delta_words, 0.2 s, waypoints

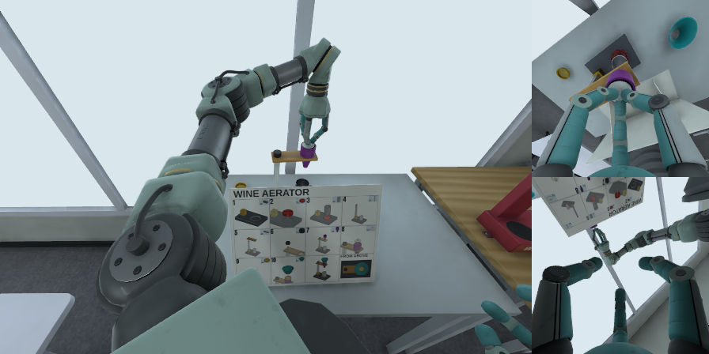R 303 303 84, -55 0 83, -51 -79 -34, 60, tips 0 -38 146, 33 19 146, -33 19 147. L 145 351 605, 0 100 -1, 100 0 2, 6, tips 0 10 146, 10 -6 146, -10 -6 146. Base. Head 56 40. Camera 606, 0 65 76, 100 0 0

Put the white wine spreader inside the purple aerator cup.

R right 0 close 1t500500500i500500500m500500500 L down 12 away 1 tipaway 0 close 6t500492496i489506493m511506493 B500500500
